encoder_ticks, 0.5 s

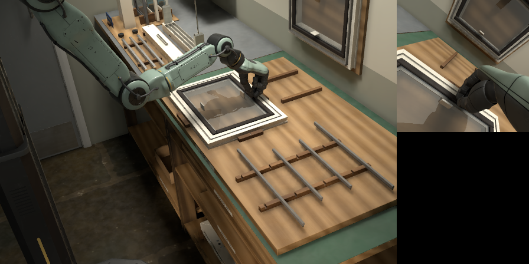R joints -13 20 81 -8 -64 13, 708 142 74, 1 0 -100, 100 3 1, 0, tips 20 51 148, 30 62 149, 8 60 149, -13 51 68. Torso joints 779. Base. Camera 39 -1225 979, 25 78 -57, 92 -37 -10
1897,2276,2969,1960,1319,2193,0,20,51,148,30,62,149,8,60,149,-13,51,68,779,0,0,2048

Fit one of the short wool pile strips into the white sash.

1901,2279,3021,1964,1258,2179,1,21,61,145,29,58,148,8,56,147,-13,52,67,779,0,0,2048
